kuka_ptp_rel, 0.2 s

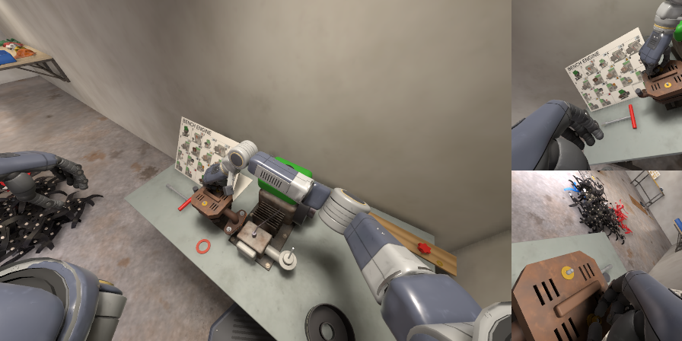R joints -7 63 -64 63 64 -62 -30, 496 184 186, 14 -2 -99, 5 100 -1, 1, tips 18 35 106, 18 58 108, 7 43 73, -10 40 65, -22 39 59. L joints 97 69 -32 110 91 -114 -7, 297 436 412, 0 -1 -100, -99 17 0, 35, tips 15 -22 124, 21 -72 126, 4 -72 125, -13 -73 121, -28 -74 110. Torso joints 601. Base. Head 5 47. Camera 112 9 722, 68 5 -73, 8 -100 0

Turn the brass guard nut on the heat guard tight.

R: PTP_REL {A1 -0.90, A2 0.78, A3 1.40, A4 -3.68, A5 5.78, A6 -1.94, A7 -11.16}
R: GRIP(0.3)
R: SET_thumb({thumb_x 0.2, thumb_y 2.6, thumb_z -1.0})
R: SET_index({index_x 1.2, index_y -2.3, index_z -1.2})
R: SET_middle({middle_x 0.0, middle_y -0.1, middle_z -1.5})
R: SET_ring({ring_x 0.0, ring_y -0.8, ring_z -1.0})
R: SET_little({little_x 0.9, little_y 0.4, little_z -1.8})
L: PTP_REL {A1 0.07, A2 -0.07, A3 0.03, A4 0.11, A5 0.03, A6 -0.03, A7 0.00}
